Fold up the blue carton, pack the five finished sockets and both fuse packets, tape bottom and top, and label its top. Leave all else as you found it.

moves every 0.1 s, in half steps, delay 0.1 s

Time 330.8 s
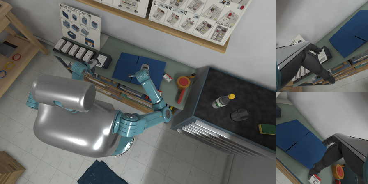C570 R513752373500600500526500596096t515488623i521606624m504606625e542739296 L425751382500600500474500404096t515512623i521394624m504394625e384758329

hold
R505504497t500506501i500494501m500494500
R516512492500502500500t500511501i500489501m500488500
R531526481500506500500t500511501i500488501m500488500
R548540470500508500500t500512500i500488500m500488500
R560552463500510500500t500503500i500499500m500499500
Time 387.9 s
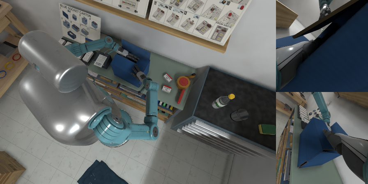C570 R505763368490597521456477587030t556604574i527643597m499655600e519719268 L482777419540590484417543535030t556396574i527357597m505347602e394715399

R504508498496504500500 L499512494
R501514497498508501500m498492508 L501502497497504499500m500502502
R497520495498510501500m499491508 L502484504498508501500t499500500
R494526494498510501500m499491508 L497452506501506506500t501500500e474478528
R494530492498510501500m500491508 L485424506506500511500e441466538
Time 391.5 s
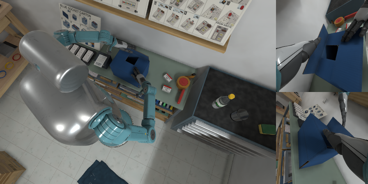C570 R505769368490596526464472589029t556604574i526643597m508652603e515722264 L473743412495600498407495464031t556396574i525355595m504346602e380700412

Rm499491509 L481534465504502486500i504504504
L482538466504504486500i505505504
Ri500501500m498491509 L482542471506504486500i505505505
Rm497492509 L481544476507502483500
L481548481507502483500i504507507e456512473
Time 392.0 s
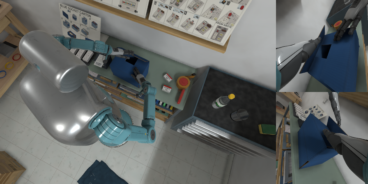C570 R505769368490596526464472589029t556604574i526643597m508652603e515722264 L469751404508600503407508464030t556396574i526355594m504346602e370704407

Ri501500500m496492509 L481550485508502482500i504507508
Rm496492509 L484552491508502482500i504507508
Rm495491509 L485552492507502483500i503507508
Ri500499500m496490510 L485552497507502483500i501505506
Rm496489511 L486554499507502483500i500505506
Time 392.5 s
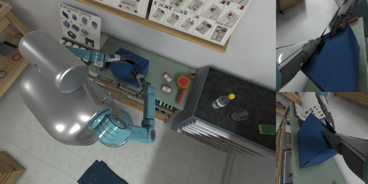C570 R504769368490596526464472589030t556604574i527644596m506654602e515722264 L466762401525597509410526465030t556396574i530356596m504346602e361709398

Ri500501499m496491509 L489548501506502486500
Ri499500500 L494538501504500491500i499506507
Ri500500501m497491508 L496526502503500496500i498506506
Rm498492508
Rm498491509 L496508502501500502500i497505505
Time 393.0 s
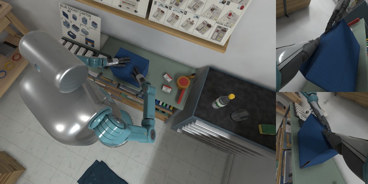C570 R504769368490596526463472589030t556604574i527644596m504654601e515722264 L465771401536592512413538468030t556396574i530357597m504346601e357714389

Ri500500499 Li497504504m501501501
Ri500499501 Li496504505
Ri500500499m498490510 Lm501502501
R503512496493498499500i500499501 L498506501499498503500i497504504
R505512497493496499500i500498501 L498506496499494503500i497504504m500501502
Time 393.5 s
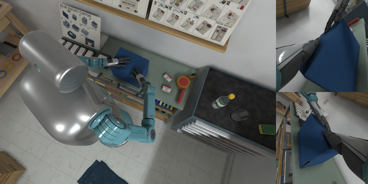C570 R504769368490596525463473589030t556604574i527644596m504654601e515722265 L464771401536592513413538468029t556396574i528357598m504346601e357714388

R510512497492492498500i500499501m499490510 L498504492499490503500i497503503m500500501
R512512498492490498500i500499501 L497504490501488502500m500501502
R511512499492492498500i500501500m499490510 L498504492501490502500
R508512498493494499500i500499502 L499504494
Rm499489511 L499504498498496501500i500502503m500501501
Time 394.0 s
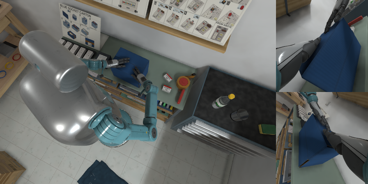C570 R506769368489596525457473586030t556604574i527644596m504654601e517721267 L464771399535592516416538462029t556396574i525357598m505346602e356717383

Ri500499500
Li501502502
Ri500499501 Li501501501m500502502
hold
R502506495i499499502m498489512 L501498502i501502502
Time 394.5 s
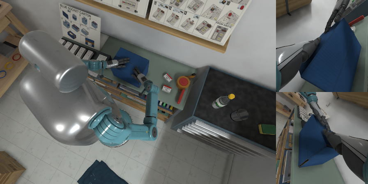C570 R506769369488596525456473586030t556604574i527644596m505654601e517720267 L464771398535592516416538461030t556396574i526357597m505346601e356718382

R502494495 L500486500
R503474496m498489511 L500468500i501502501
R503452496i500500499 L500446500i501502502e494476535
R503434496m499492507 L501426502i501502502m499500500
R503422496 L500412500i501503502m500499499
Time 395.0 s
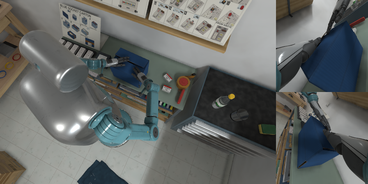C570 R506763368489597523456474586026t556604574i526643598m504647609e519719267 L464765398535592516416538461029t556396574i526357597m505348603e355715386

R502426499m499497502 L500416500i501500500m500499499
R500442500m499502498 L500432500i500498498
R497464499m501508493 L500458500
Rm501509491
R500496500m501508492 L500496500
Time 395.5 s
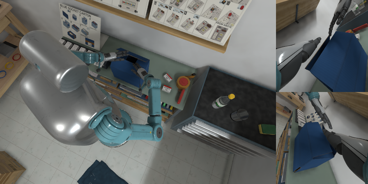C570 R507747368489597522456476587025t556604574i526643596m503645611e524715267 L464746398534593516416538461029t556396574i527357597m504347602e355709393

Rm501505495
hold
R499500498 L499500503
R499494494498506505500 L495498507497492499500
R501488486499512514500 L490494512494480497500
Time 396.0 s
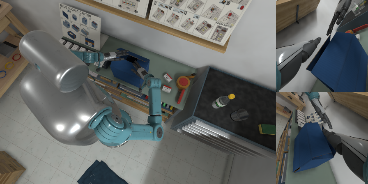C570 R507747368489597522456476587029t556604574i526643596m505654602e524715267 L464746398534593516416538461029t556396574i527357597m504347602e354709394

R501480472500522525500 L481488519490462494500
R502474461501532536500 L472484528486446491500
R500476453500538543500 L466482534484436488500e504538448
R500480450500540547500 L463482538483432489500e515540447
R499488448500542547500 L464480539483430489500e528542446
